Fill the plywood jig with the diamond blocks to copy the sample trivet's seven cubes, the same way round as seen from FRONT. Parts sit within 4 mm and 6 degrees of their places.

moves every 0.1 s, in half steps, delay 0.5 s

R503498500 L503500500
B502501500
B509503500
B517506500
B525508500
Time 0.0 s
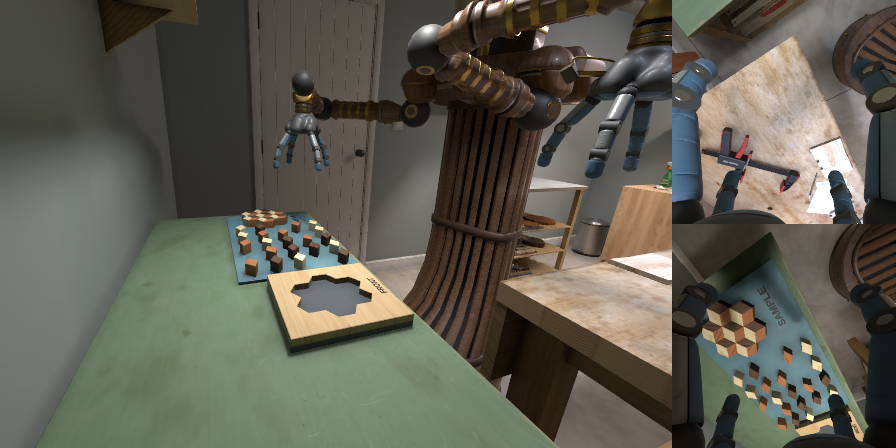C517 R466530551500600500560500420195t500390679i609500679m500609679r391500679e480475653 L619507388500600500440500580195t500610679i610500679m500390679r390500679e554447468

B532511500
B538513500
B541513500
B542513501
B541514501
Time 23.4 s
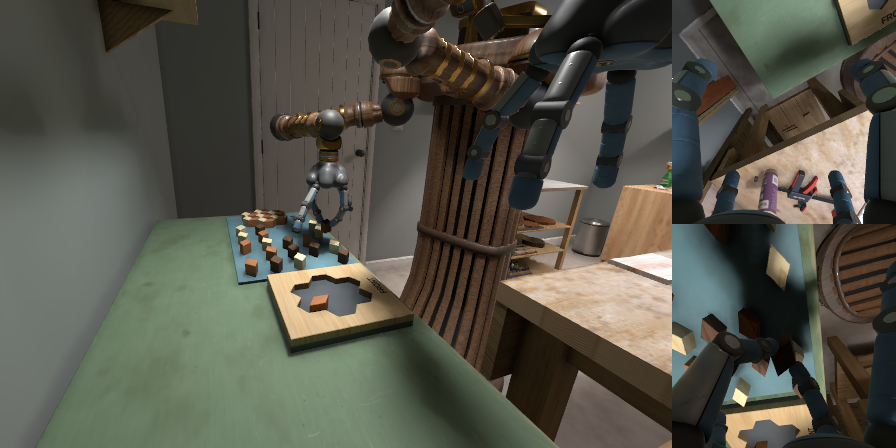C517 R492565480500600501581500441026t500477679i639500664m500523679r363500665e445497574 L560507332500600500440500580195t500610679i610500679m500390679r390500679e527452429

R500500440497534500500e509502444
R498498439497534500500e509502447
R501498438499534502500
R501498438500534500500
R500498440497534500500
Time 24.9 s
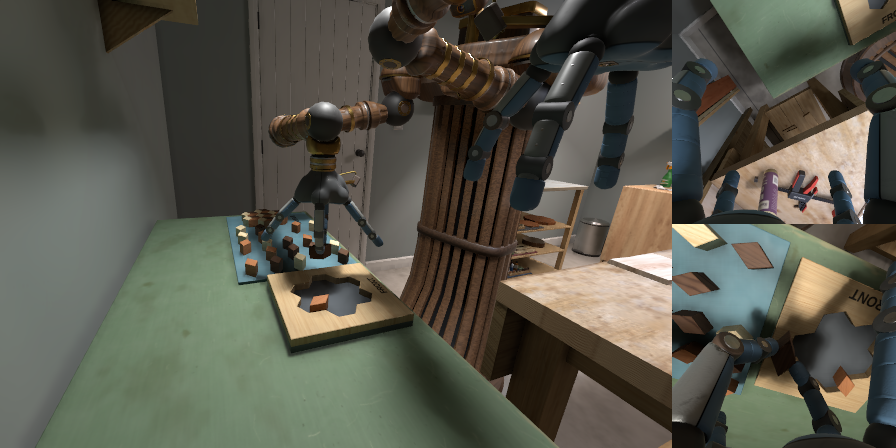C517 R491564426501600501492501400026t500477679i639500663m500523679r363500665e454500525 L560507331500600500440500580195t500610679i610500679m500390679r390500679e527452429

R499498442498534503500e534494448
R499504447496530502500e532500454
R499512454497526500500e530502460
R500514467499520502500
R500512483499512502500
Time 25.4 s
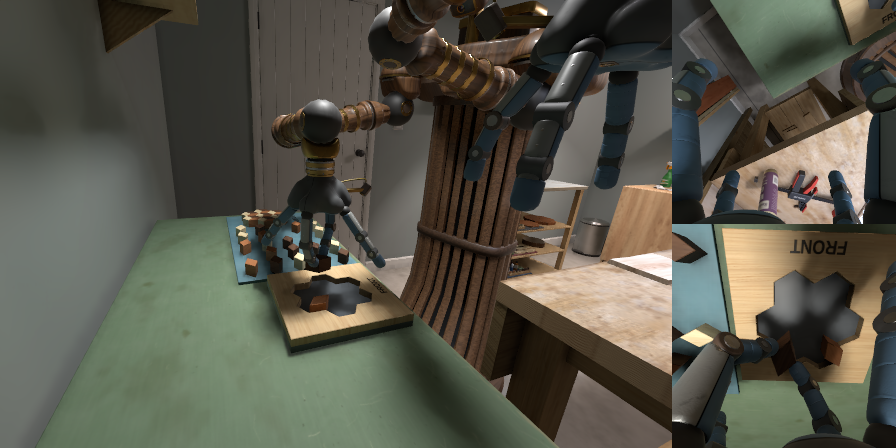C517 R490564409501600501460501408026t500477679i639500663m500523679r363500665e462500510 L560507331500600500440500580195t500610679i610500679m500390679r390500679e527452429

R499506494
hold
hold
R502498504497500500500
hold
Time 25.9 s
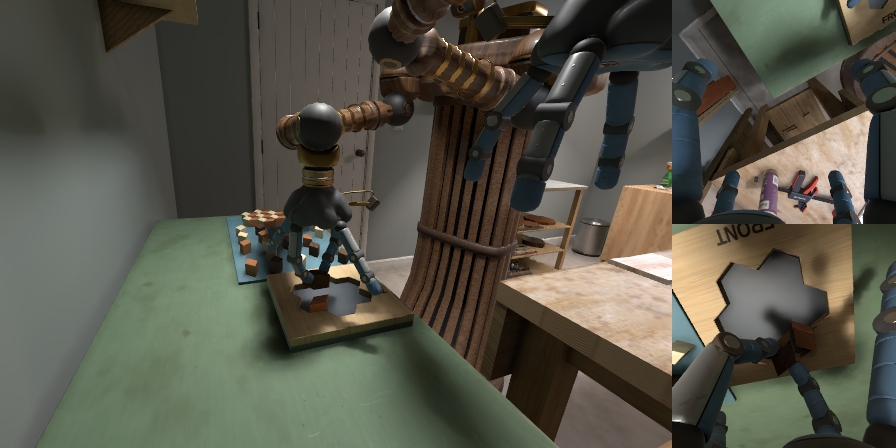C517 R490567396500600501438501421026t500477679i639500663m500523679r363500665e470499498 L560507331500600500440500580195t500610679i610500679m500390679r390500679e527452429

hold
hold
hold
R499498504
hold
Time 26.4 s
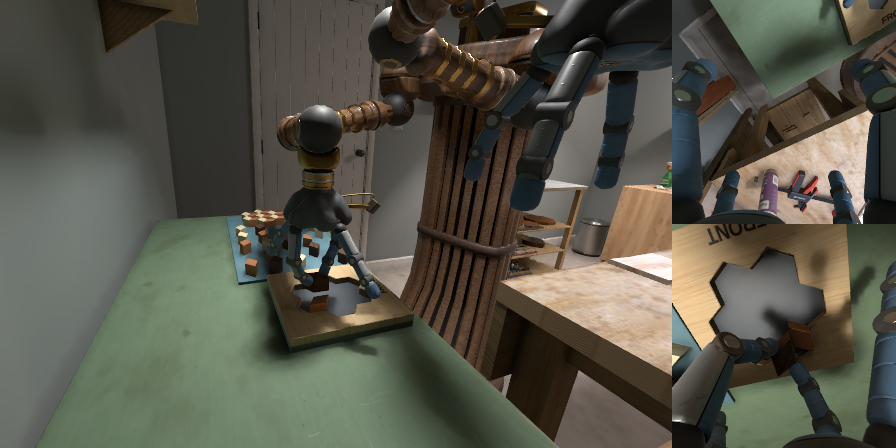C517 R490568395500600500437500422026t500477679i639500663m500523679r363500665e471500498 L560507331500600500440500580195t500610679i610500679m500390679r390500679e527452429

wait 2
R501502506500498500500
R501508508501498498500
R501516506
R500520503
R500522503
R500522503
R502522501
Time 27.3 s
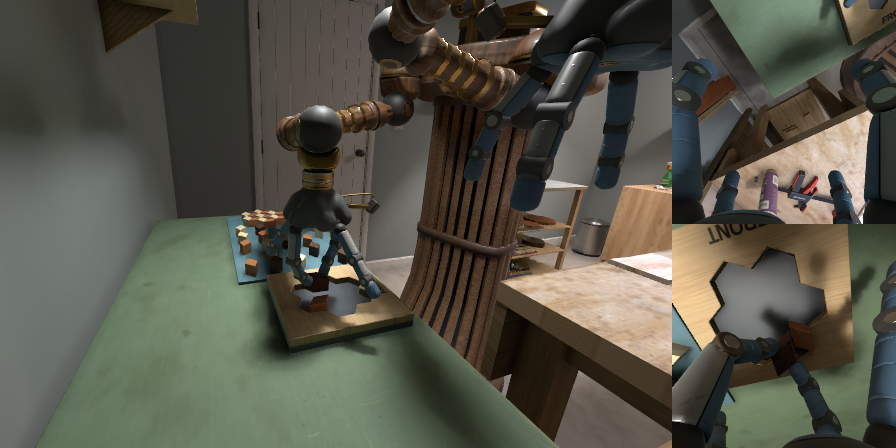C517 R490568395500600500438500421026t500477679i639500663m500523679r363500665e470500498 L560507331500600500440500580195t500610679i610500679m500390679r390500679e527452429

R500520500
R500512500
R502506501i501500499m500499499
Rt500501500m500499500
Rt500499500i501500500m500501500
